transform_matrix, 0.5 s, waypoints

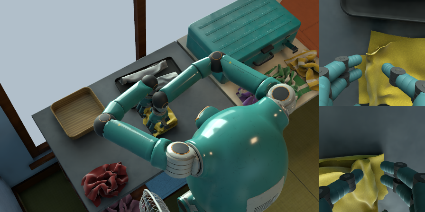R 341 128 836, 0 3 -100, 2 100 3, 24, tips 0 -21 145, 12 21 147, -12 20 147. L 440 123 837, 1 4 -100, -2 -100 -4, 29, tips 0 23 145, 12 -23 147, -12 -22 147. Base. Camera -393 620 2466, 43 -29 -85, -53 -85 2
right matrix: -1.000 0.016 0.002 0.341 0.016 0.999 0.030 0.128 -0.002 0.030 -1.000 0.836; gripper: 0.024; thumb: 0.000 -0.021 0.145; index: 0.012 0.021 0.147; middle: -0.012 0.020 0.147
left matrix: 1.000 -0.017 0.009 0.440 -0.018 -0.999 0.039 0.123 0.009 -0.040 -0.999 0.837; gripper: 0.029; thumb: 0.000 0.023 0.145; index: 0.012 -0.023 0.147; middle: -0.012 -0.022 0.147
base: 0.000 0.000 0.000

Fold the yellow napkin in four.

right matrix: -1.000 0.017 0.002 0.341 0.017 0.999 0.029 0.126 -0.001 0.029 -1.000 0.862; middle: -0.012 0.020 0.146
left matrix: 1.000 -0.017 0.007 0.440 -0.017 -0.999 0.040 0.122 0.007 -0.040 -0.999 0.862; gripper: 0.028; index: 0.012 -0.022 0.147; middle: -0.012 -0.023 0.147
